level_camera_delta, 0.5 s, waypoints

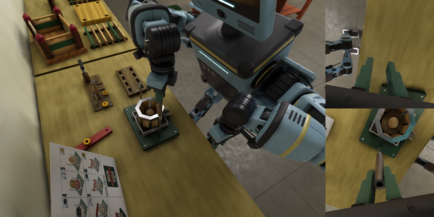R 6 451 402, -1 100 0, 37 0 93, 16. L 219 584 296, 0 100 0, -89 0 -46, 24. Base. Camera 1566, 2 79 61, 100 -3 0

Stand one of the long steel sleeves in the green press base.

R500511501500500500484 L500500500 B500500500
